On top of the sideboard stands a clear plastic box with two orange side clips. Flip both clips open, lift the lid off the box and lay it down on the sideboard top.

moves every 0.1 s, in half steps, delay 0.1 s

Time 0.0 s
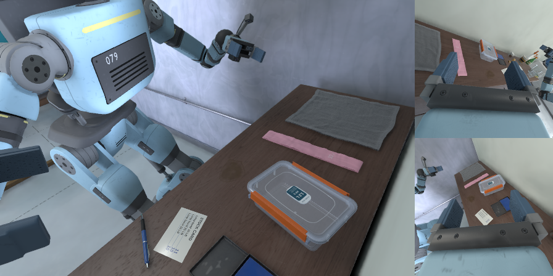C535 R447544297587517546544513411094e352607320 L527565457542507410418460458094e486606586

hold
R506504503500502502500 L501502492502500500500
R515510507501506506500 L505506481506500501500
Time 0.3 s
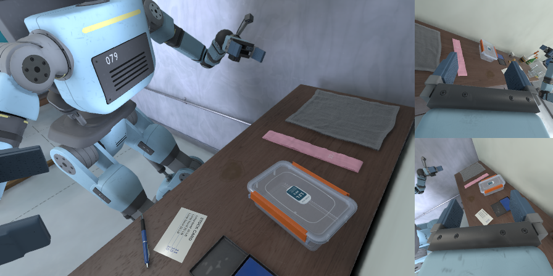C535 R448544297587517545544513411094e352607320 L527565457542507410418461458094e487607585

R530520511502512511500 L513512462512500502500
R548532518501520516500 L519518440519502505500
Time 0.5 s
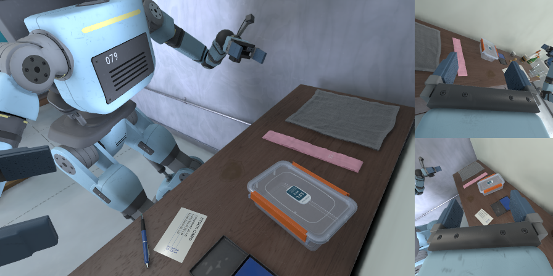C535 R451546298589520542539515409094e351606320 L528566453542511410418462457094e490607581

R559542524502524523500 L523522425523502506500e559500419
R562544527504526525500 L526524421525502506500e556500410
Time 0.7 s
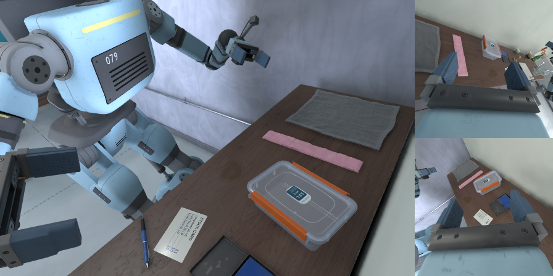C535 R457551301590528534529519406094e349604319 L530569445541520411419464454094e497607573

R562544527504528525500 L524524421525500506500
R562542527502528523500 L524524421526500504500
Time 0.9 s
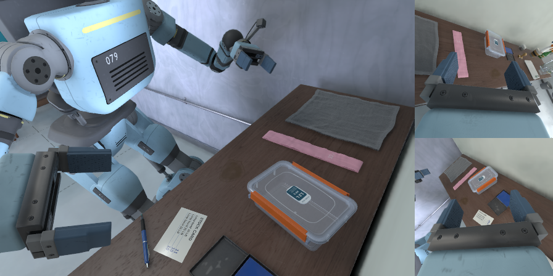C535 R464556304590536525518522404094e347600316 L533571436540530413420466451094e502606562

R562542527502528525500 L524524421526502504500
R562544527502526525500 L524524421525502506500
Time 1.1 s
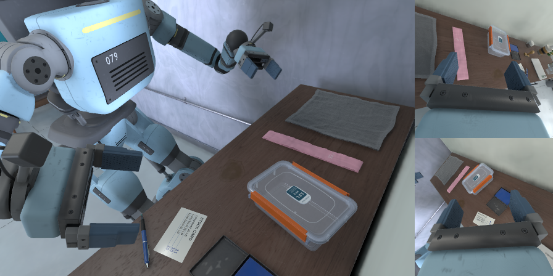C535 R471560307588544516505524403094e348595312 L536574427539539417420470448094e508604553

R560544527504526525500e530448458 L524524421525502506500e538476409
R560542527504528525500e547454462 L524524421525500506500e532476408
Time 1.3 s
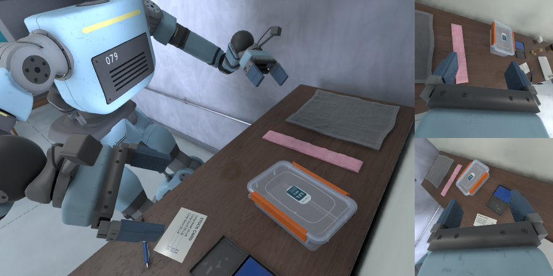C535 R478565310585552508494526404094e351589308 L539577418538547420420473446094e512601543

R561542525502528525500e562468468 L524524421525500506500e530470408
R559544524502528523500 L524522421525502506500e526466409
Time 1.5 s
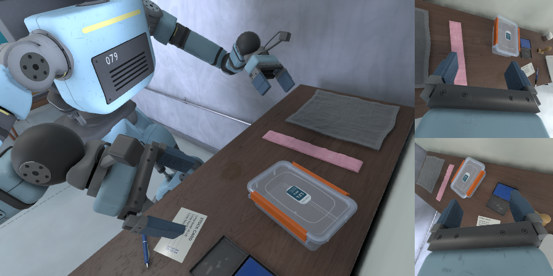C535 R485570313580560500481525405094e358585304 L541580409536556426421477444094e516598533

R558544526504528523500 L524522423525502506500e522464410
R560542527504526525500 L526522423526502504500e516462409
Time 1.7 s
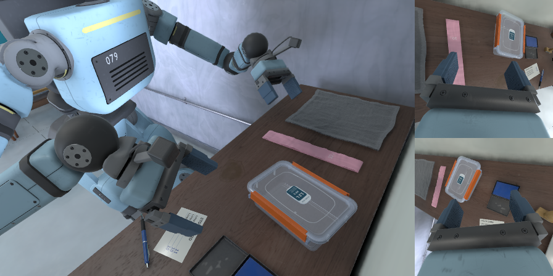C535 R491575316574566493469524408094e368587303 L544582400534564431421480442094e518594523

R560540529502526525500 L526522421526500504500
R558540528502526525500 L524522423523500506500
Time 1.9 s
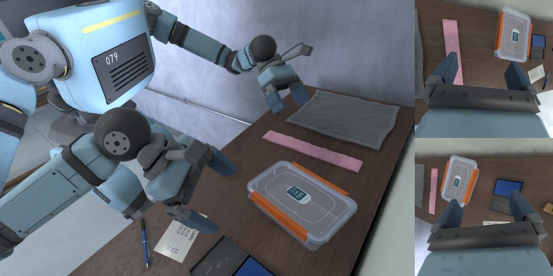C535 R498579319567573486458522412094e380590304 L547585392533571438421485441094e519589512

R558542528504528525500 L524524423523502506500
R558542528502528523500 L524526423525502506500
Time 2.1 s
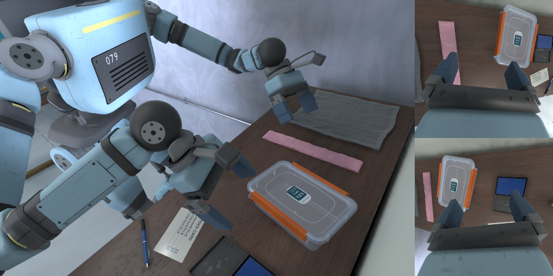C535 R504584322557580481447518417094e392593307 L549587383531577444421488440094e519584502

R556544530502526523500 L523528427526500504500
R552544527502524523500 L522530431524500504500
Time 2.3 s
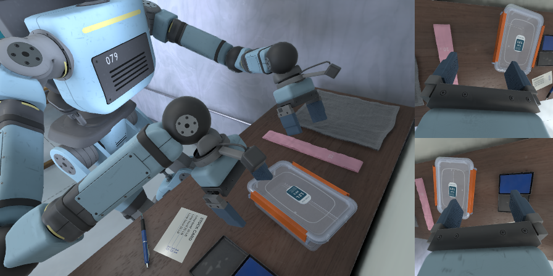C535 R511589325548584476437514423094e403595311 L552590375529583453421493439094e518579491

R546544526502522521500e572488517 L521534437521500506500
R541544523503522519500e559466502 L518538442519500505500
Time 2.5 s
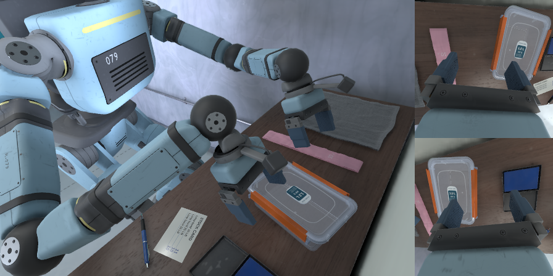C535 R516594328538588473430509429094e411595313 L554594368527588460421496439094e515574481

R536540516503520517500e549466500 L515538450518500503500
R530536515502516514500e544472504 L513534458514502502500
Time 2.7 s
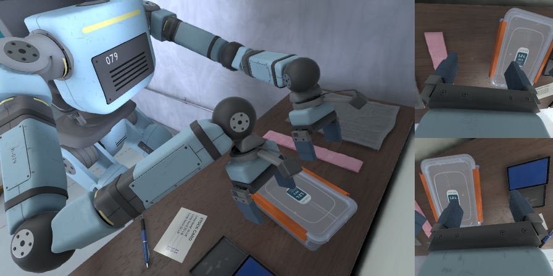C535 R520598330530591471424505435094e417591313 L556598362525591466421499439094e511569471

R522528514502512511500e534478504 L511528470510502502500
R513518508501508508500e520484501 L507520483506500501500
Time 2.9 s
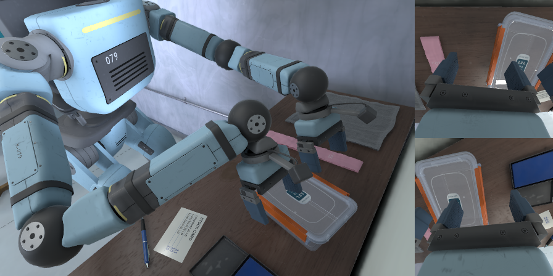C535 R523602331524592470421501439094e421588314 L557601358524592470420501440094e506565464

R506510503e510490500 L504512490504500501500
hold
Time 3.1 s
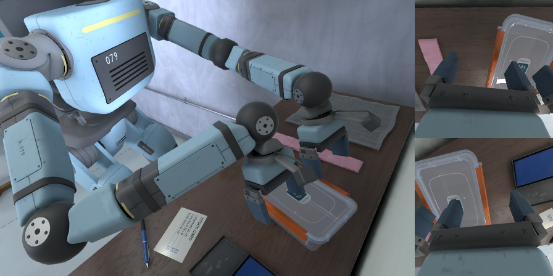C535 R523603332522593470420500440094e422587314 L557603357524593472420502440094e504564461

R502500500
hold
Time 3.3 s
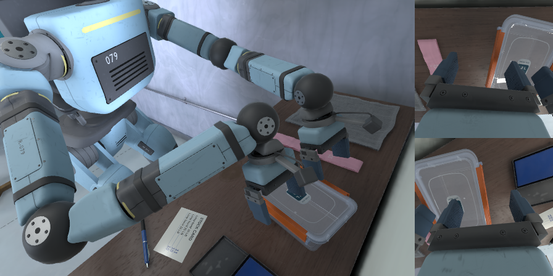C535 R524603332522593470420500440094e422587314 L557603357524593472420502440094e504563461

hold
R502508500 L502508502
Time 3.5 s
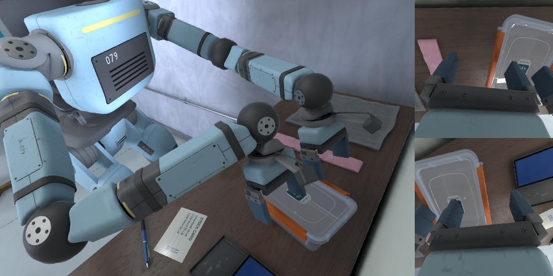C535 R524603332522593470420500440094e422587314 L557603357524593472420502440094e504564461

R506522503 L505518505500498498500
R506538501 L511524508
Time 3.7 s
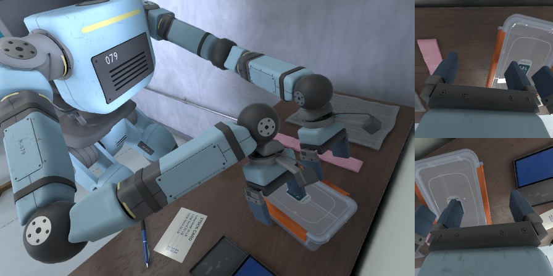C535 R524605332522593470420500440094e422588314 L558605358524593472420503439094e504565461

R505546497 L513522508
R499546494 L517518509
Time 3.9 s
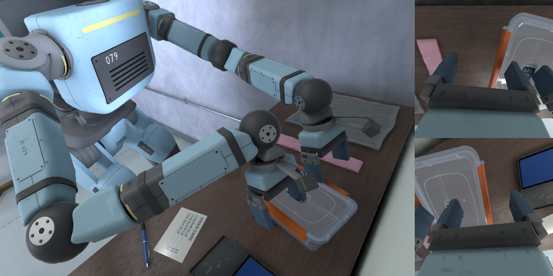C535 R525608332524592470420501440094e422589315 L559607359525593472421503439094e504565462

R496556489 L524520512
R494560487 L530522513
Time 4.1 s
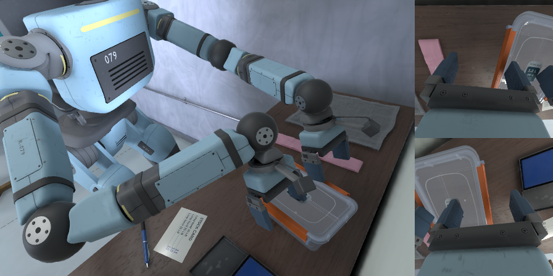C535 R525608332527592472420505440094e420590314 L560607360525592471420502439094e504565462

R491558484 L537520519
R489558482 L546520524
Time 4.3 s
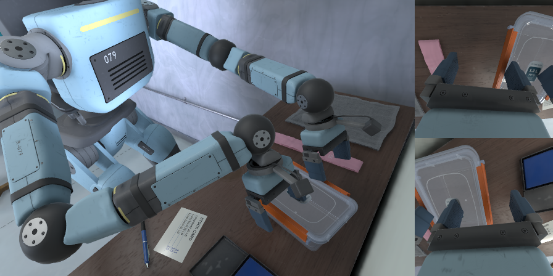C535 R525609332530592474420508440094e419590314 L562607361524592470420501440094e505566463

R489556482 L541520521
R489556482 L527516511
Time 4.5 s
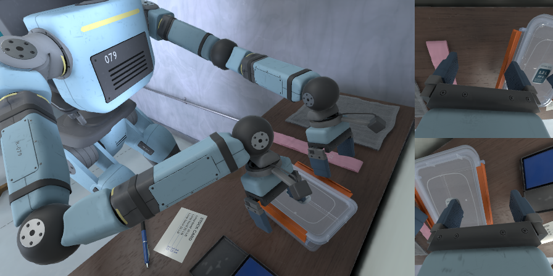C535 R524609332530592474420509440094e418590314 L566609365524593471421502439094e506566464

L514506500
R493542491 L497492491
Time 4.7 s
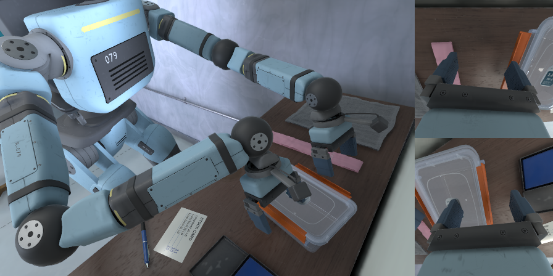C535 R524609331530592474420509440094e417590313 L567609366525593471421503439094e506566464

R500522498 L481474480
R500500500 L460470464500500502500
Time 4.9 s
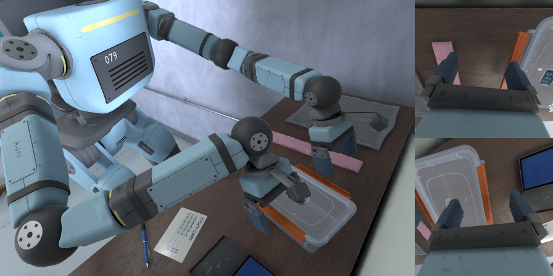C535 R524608331528592474420507440094e418590314 L565606364525593472421503439094e507565465

R494482499 L436480448499500504500
R480478488492500509500 L434498448497502504500
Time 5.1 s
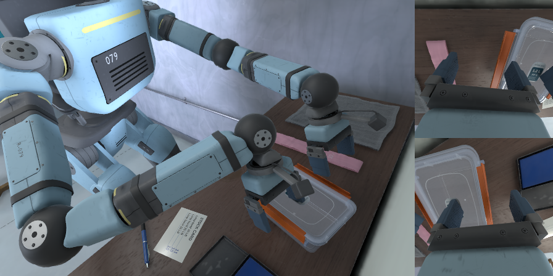C535 R523607331524593472420502440094e420589313 L559604358523593471421501439094e505565462

R464488475495502507500 L448516462
R464506473495502507500 L474536477
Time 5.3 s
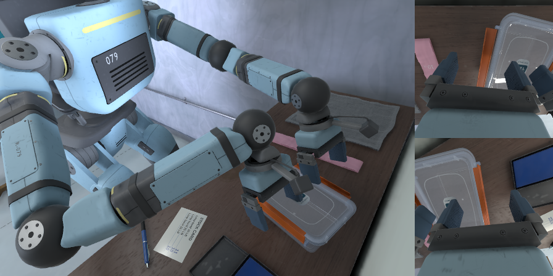C535 R519605329522593470420500441094e417587312 L553605354523593470420500440094e502565459

R477516480497500504500 L496550487
R481518482 L507552497
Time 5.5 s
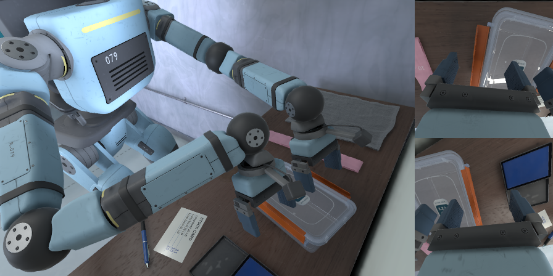C535 R517607327521593469420498441094e415587310 L552608352522593469420499440094e500565457

R477520480 L512564502
R476520474 L516568503
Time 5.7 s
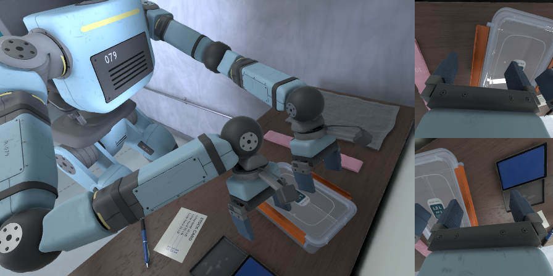C535 R513607325521592468420498441094e411587309 L552608352520592467420496440094e499565456

R477518470 L519568507
R475518467 L526566513
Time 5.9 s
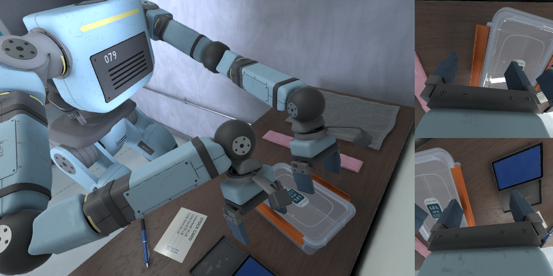C535 R511607324523592469420500441094e408587308 L551609351517592465420493441094e499565456

R479518472 L530566515
R488516478 L530564515
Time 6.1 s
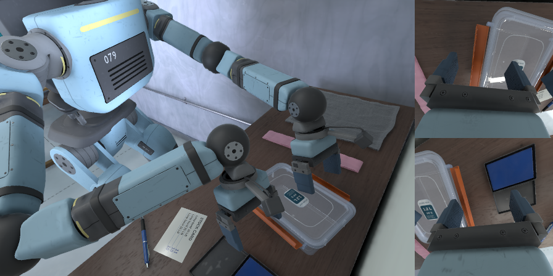C535 R508609321522593469419499441094e405587306 L552609352517592464420492441094e499565456

R498508487
R505496495 L516548511
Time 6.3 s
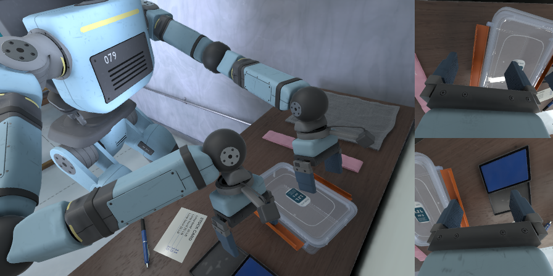C535 R507609320521593469420498441094e403586306 L552609352516592464420491441094e499565456

R510480502500500502473 L508522510
R517478509502500500500 L505500509
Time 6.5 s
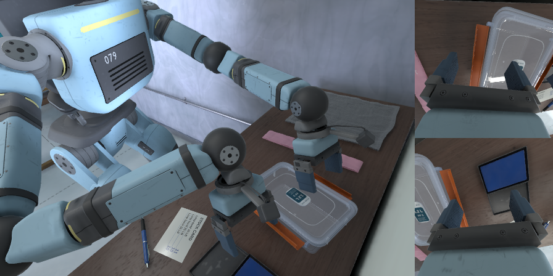C535 R507606320521593468420498441093e404585306 L552609352518592466420493440094e500566458

R520486516502500498460 L503480509510500488464
R524494523503498496469 L505472509506500491500
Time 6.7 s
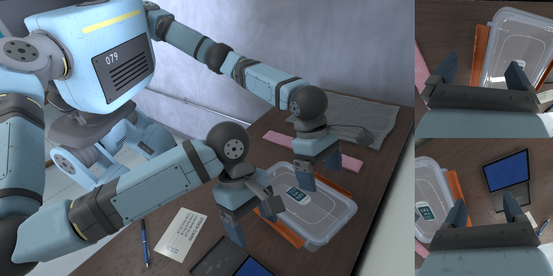C535 R510605321521593469420499441052e407585306 L553607353520593469420497440092e501566459

R531496530503496494461 L508478512501502496460
R537502533505496495500 L515496519498502502460
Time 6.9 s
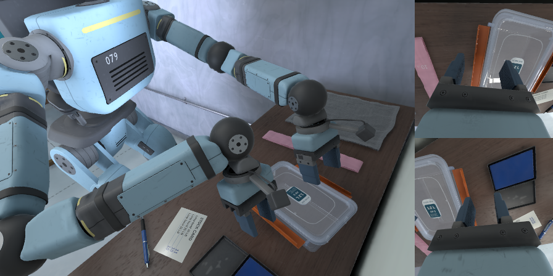C535 R513604325524593471420501439018e410586308 L553604354521593469420499440052e503566460

R535508531505498495482 L519508522497502506460
R525508521 L513510517497502504469
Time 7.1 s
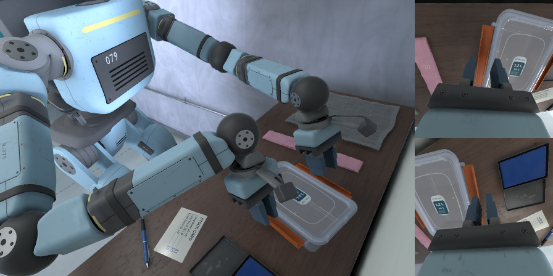C535 R517605328525593473421504439000e413587310 L555605357519593468419496441012e504567463

R510504512 L505504507
R502502502500500498500 L502502502
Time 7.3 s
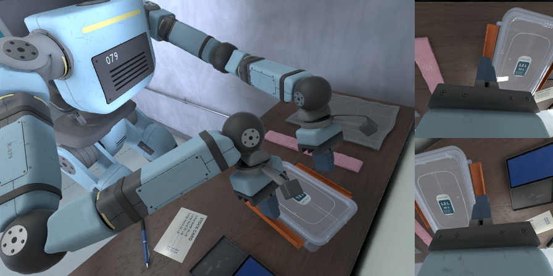C535 R518605330526593473421504439000e414588310 L556605358519593467419495441000e505568464

R500502500
hold
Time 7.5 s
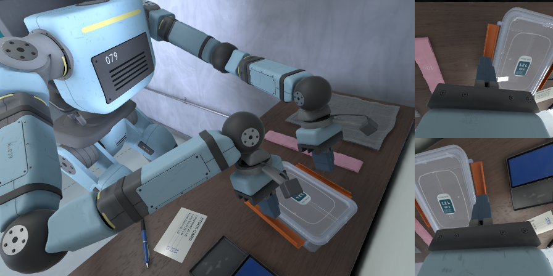C535 R518605330527593473421505439000e414588310 L556605358519593467419496441000e505568464

L502500502
hold
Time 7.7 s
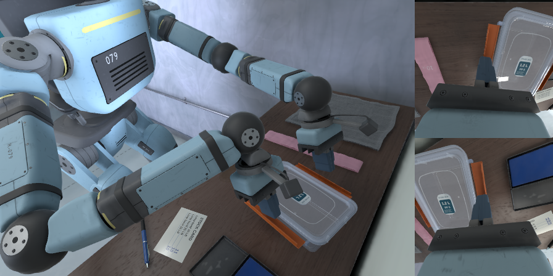C535 R518605330527593473421505439000e414588310 L556605358519593467419496441000e505568464

L500500500
R500508500 L498508498500502502500
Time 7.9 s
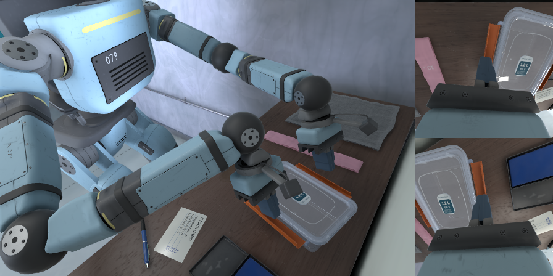C535 R518605330527593473421505439000e414588310 L556605358519593467419496441000e505568464

R496520501502502500500 L498520498502504502500
R495530503504502503500 L498532500504502503500
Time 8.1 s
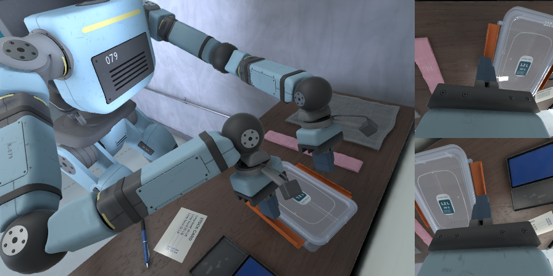C535 R518607330526593474421505439000e413589311 L556607358517593467418495442000e504568463

R497536506504500503500 L495536503504500503500
R498536510504500503500 L491536505504500503500
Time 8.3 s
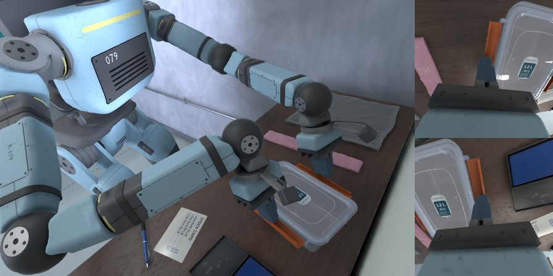C535 R518611330525593475421505439000e413590311 L556611358516594469418495442000e503569462

R498532512505500505500 L489532504506500503500
R498512510 L489512502
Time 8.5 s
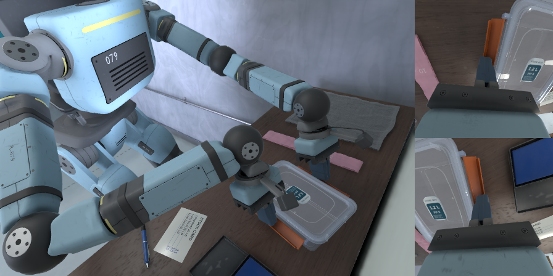C535 R517615331524594477420505440000e413591312 L554615359515594471418495442000e502570462

R497490508504500503500 L493488505504500503500
R500478510506496503500 L493478505505504505500
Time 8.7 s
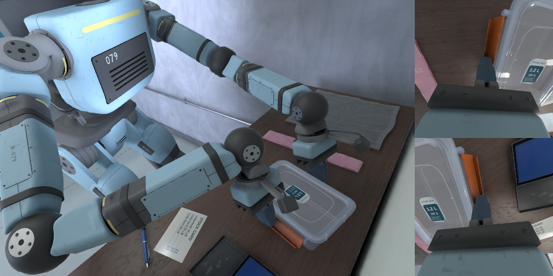C535 R517614332523595478420505440000e413591312 L554614359515595472419495442000e503570462

R505480515510490504500 L486482500507510509500
R506494511510490504500 L484494497507510509500
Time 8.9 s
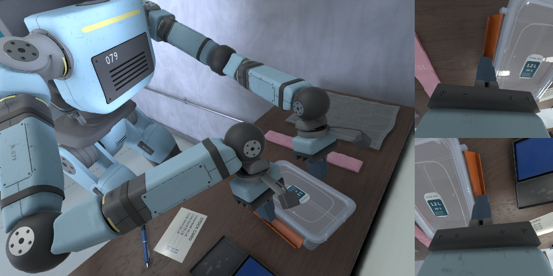C535 R517611334522596482423506437000e414590312 L552612359510596474417494445000e502568461

R505508507 L492506499
R505510505 L494510497500502500500
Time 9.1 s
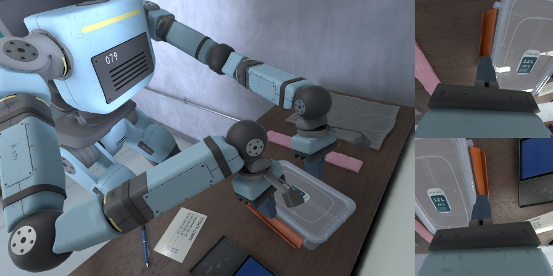C535 R518612335522596484424506436000e415591313 L551612359508596475416493447000e502568460

R507506507 L491506494
R509504508498500498500 L491504492496500497500
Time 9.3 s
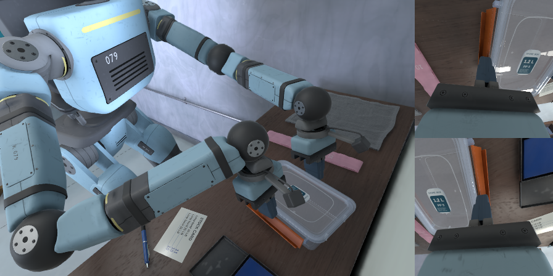C535 R518612335521596484423506436000e415591313 L551612359509596475416494447000e502568460

R509502506493498493500 L491502492491500494500
R507500505490498490500 L491500492489502494500
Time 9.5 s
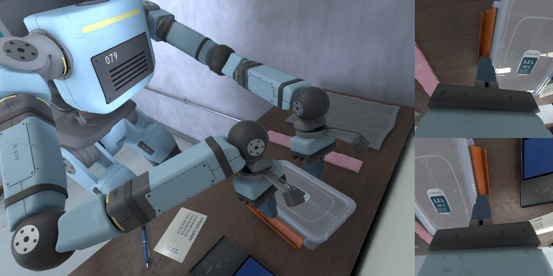C535 R519612335523595481423506436000e415591313 L551612359512595472416494446000e503570462

R505498507492498490500 L489498492489504494500e514518525
R500498502493498491500 L495496495490502496500
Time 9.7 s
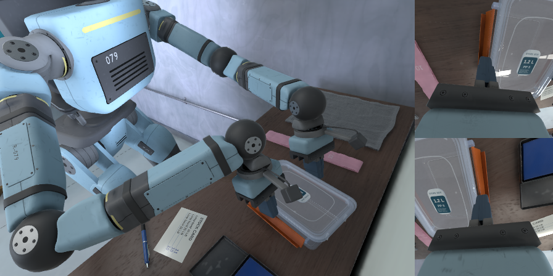C535 R518612335526594477423506436000e415591312 L551612359514594469416495446000e505572465

R495496495495500493500 L502496498492500499500
R498492486496504497500 L511492496494496499500
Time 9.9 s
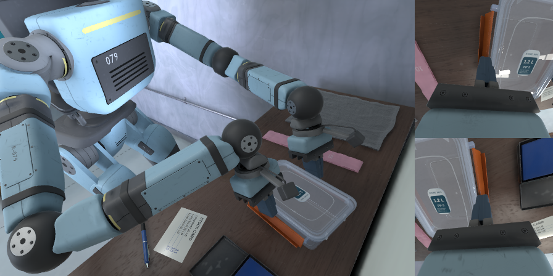C535 R518612335528593476423506436000e413591312 L551611359515593466416494446000e506573467

R506486477498506500500 L520486487498494500500
R514486476500506500500 L520486479500494498500
